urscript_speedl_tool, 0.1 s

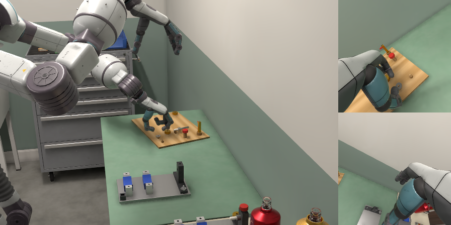R -51 369 1521, 0 100 0, 100 0 3, 119, tips 21 -14 152, 30 130 154, 6 130 155. L -64 847 1896, 0 100 1, -98 0 -19, 17, tips 24 -32 133, 26 -84 135, 9 -54 93. Camera 892, -1 37 93, 100 2 0

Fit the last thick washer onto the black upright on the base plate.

speedl(in_tool([0.000, 0.000, 0.000, 0.00, 0.00, 0.00]), a=5) # right
rq_move(0) # right
set_thumb([0.000, 0.000, 0.000]) # right
set_index([0.000, 0.000, 0.000]) # right
set_middle([0.000, 0.000, 0.000]) # right
speedl(in_tool([0.000, -0.005, 0.052, 0.00, 0.00, 0.00]), a=5) # left
rq_move(219) # left
set_thumb([0.000, 0.000, 0.000]) # left
set_index([0.000, 0.000, 0.000]) # left
set_middle([0.000, 0.000, 0.000]) # left
